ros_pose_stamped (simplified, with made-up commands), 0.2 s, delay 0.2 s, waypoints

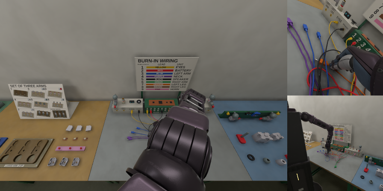R 202 -440 13, 6 9 -99, 83 -56 0, 0, tips 12 35 106, 20 38 104, 5 43 105, -8 34 53, -18 33 48. Base. Head -60 46. Camera 90 -72 795, 35 -60 -72, -87 -50 0
pose: {position: {x: 0.2018, y: -0.4396, z: 0.0131}, orientation: {x: -0.881, y: -0.470, z: -0.048, w: 0.025}}
gripper: {position: 0.0000}
thumb: {thumb_x: 0.0120, thumb_y: 0.0349, thumb_z: 0.1057}
index: {index_x: 0.0199, index_y: 0.0376, index_z: 0.1039}
middle: {middle_x: 0.0051, middle_y: 0.0426, middle_z: 0.1052}
ring: {ring_x: -0.0084, ring_y: 0.0338, ring_z: 0.0531}
little: {little_x: -0.0176, little_y: 0.0332, little_z: 0.0480}
base: {forward: 0.0000, left: 0.0000, turn_left: 0.000}
head: {pan: -1.046, tilt: 0.804}

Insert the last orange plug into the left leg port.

pose: {position: {x: 0.1833, y: -0.4676, z: 0.0131}, orientation: {x: -0.883, y: -0.466, z: -0.045, w: 0.022}}
thumb: {thumb_x: 0.0137, thumb_y: 0.0501, thumb_z: 0.1011}
index: {index_x: 0.0179, index_y: 0.0337, index_z: 0.1019}
middle: {middle_x: 0.0047, middle_y: 0.0379, middle_z: 0.1030}
ring: {ring_x: -0.0083, ring_y: 0.0342, ring_z: 0.0499}
little: {little_x: -0.0177, little_y: 0.0332, little_z: 0.0457}
base: {forward: -0.0002, left: -0.0001, turn_left: 0.000}
head: {pan: -1.044, tilt: 0.805}
